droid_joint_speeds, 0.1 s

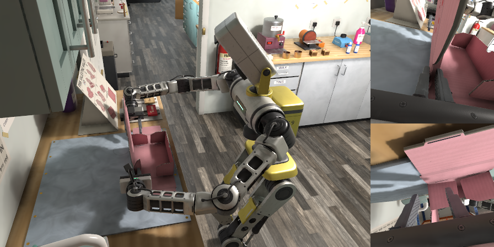R joints 64 42 -60 60 -54 80 -83, 546 -182 41, -2 86 -51, -100 -2 0, 50. L joints 60 32 -60 57 -44 72 -88, 553 88 37, -2 -96 -27, -100 3 0, 12. Torso joints 391. Base. Camera 537 993 842, -16 -82 -55, -98 19 1

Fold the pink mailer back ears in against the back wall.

[0.18, -0.08, -0.07, -0.18, -0.15, 0.31, -0.30, 0.54, -0.03, 0.05, 0.01, 0.09, 0.01, -0.03, 0.02, 0.75, 0.000, 0.000, 0.000, 0.00]
